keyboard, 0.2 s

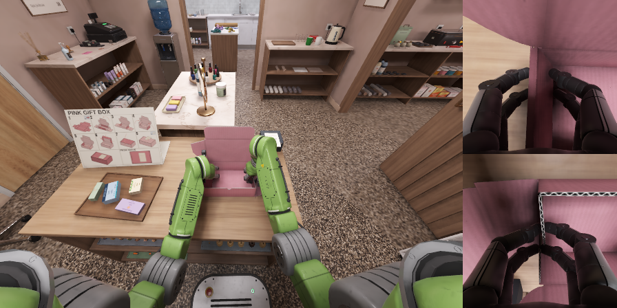R 106 613 420, -1 98 18, -100 0 -2, 0, tips 18 -2 144, 18 13 146, -18 6 143, -18 -7 143. L -116 624 458, -1 84 54, 100 0 1, 23, tips 18 20 147, 18 -19 146, -18 -20 146, -18 29 146. Base. Camera 658, 0 73 69, 100 0 0

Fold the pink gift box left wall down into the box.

L> a2 z2 index 0 -4 0 middle 0 1 0
